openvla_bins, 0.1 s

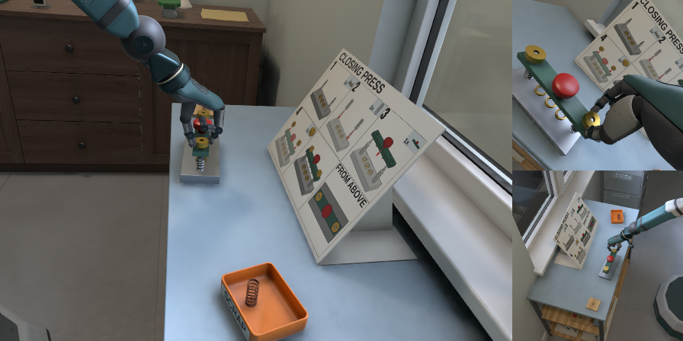R -112 -65 872, -10 85 51, 95 -6 29, 13, tips 11 27 125, 19 64 125, 6 44 70. Camera 502, 10 -85 -51

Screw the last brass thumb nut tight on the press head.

128 128 128 128 128 128 0 126 118 130 126 137 130 128 128 128
